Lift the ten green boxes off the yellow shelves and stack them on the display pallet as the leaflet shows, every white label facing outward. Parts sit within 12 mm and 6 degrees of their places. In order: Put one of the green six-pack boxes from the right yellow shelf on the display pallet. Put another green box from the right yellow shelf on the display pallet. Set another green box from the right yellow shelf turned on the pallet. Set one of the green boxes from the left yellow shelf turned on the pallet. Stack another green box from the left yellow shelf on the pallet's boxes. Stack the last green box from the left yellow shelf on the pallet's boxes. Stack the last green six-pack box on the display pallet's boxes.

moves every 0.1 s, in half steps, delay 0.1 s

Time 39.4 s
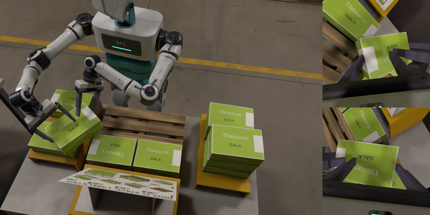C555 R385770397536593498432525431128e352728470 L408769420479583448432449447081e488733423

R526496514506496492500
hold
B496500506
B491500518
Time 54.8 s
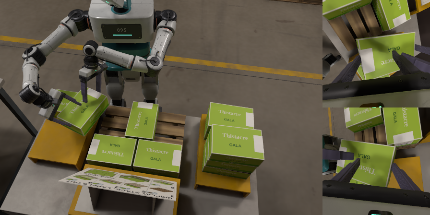C555 R398768418538590522465536414103e346725474 L414770448488593465463464415103e491728464

B469497570
R511496525 B472498564
B475499555
R509496525 B480499545
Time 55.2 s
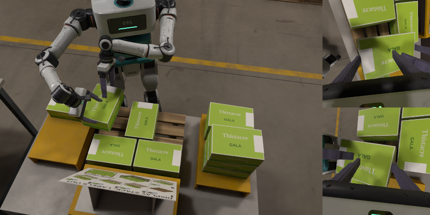C555 R425768424533590529485536408103e363725467 L434769456496593464482463409103e507728488

L499490472 B485500533
R506496524513498496500 L499492472487496504500 B491500521
R506496524
R504498526 L500490473
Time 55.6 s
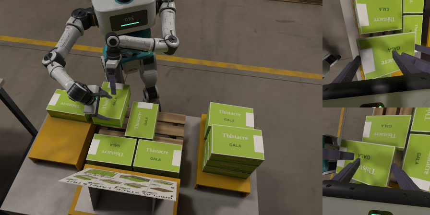C555 R436768428530590532492536407103e372725465 L442769461499593463489463408103e513728502

hold
R506496527
L504488475
hold
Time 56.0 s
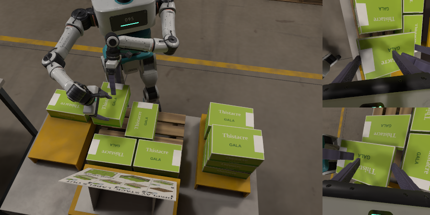C555 R435768427531590532492536407103e372726465 L441769460499593464489464407103e513728502

hold
R508500527 L503494473
R510522529 L506514473
R511550528 L507538472
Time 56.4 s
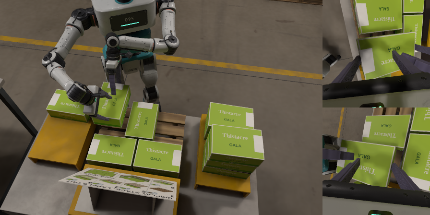C555 R436769427531590532492536407103e372726465 L442770460499593464489464407103e513728502

R514570528 L509558471486494502500
R517578528514494498500 L509566471
R518576529 L510564472
R518568529 L512558471
